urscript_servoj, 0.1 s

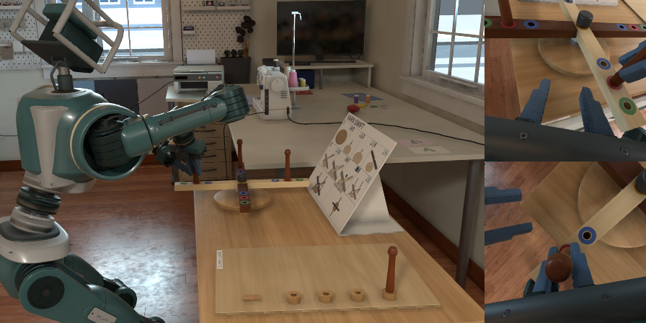R joints 104 14 -107 111 -107 65 75, 429 39 110, 38 18 -91, 46 -89 2, 15. L joints 19 47 -28 119 -110 50 -19, 467 123 86, 47 -71 -52, -83 -56 1, 40. Torso joints 264. Base. Camera -391 -1362 625, 56 78 -29, 81 -59 -1
servoj([1.8079, 0.2467, -1.8667, 1.9336, -1.8710, 1.1418, 1.3083]) # right
rq_move(220) # right
servoj([0.3370, 0.8239, -0.4821, 2.0736, -1.9151, 0.8704, -0.3252]) # left
rq_move(163) # left
set_torso([0.264])
set_base([0.000, 0.000, 0.0000])

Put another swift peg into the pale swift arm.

servoj([1.8022, 0.2455, -1.8714, 1.9336, -1.8808, 1.1390, 1.3129]) # right
rq_move(255) # right
